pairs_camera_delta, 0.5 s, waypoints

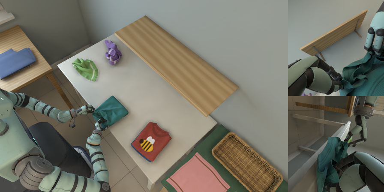R -252 187 1339, 61 -16 77, -61 -71 34, 20, tips 13 24 104, 18 56 105, 3 56 105. L -349 102 1388, 75 14 64, -52 73 45, 0, tips 11 -34 105, 19 -41 105, 3 -37 104. Base. Camera 1276, 0 -51 -86

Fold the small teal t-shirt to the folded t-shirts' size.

R: position x=+2 y=+1 z=-1 grip=-13 thumb thumb_x=+0 thumb_y=+7 thumb_z=+0 index index_x=+0 index_y=-7 index_z=+0 middle middle_x=+0 middle_y=-8 middle_z=+0 | L: position x=+0 y=+0 z=+0 thumb thumb_x=+4 thumb_y=-18 thumb_z=-7 index index_x=-3 index_y=+12 index_z=-6 middle middle_x=+2 middle_y=+3 middle_z=-2
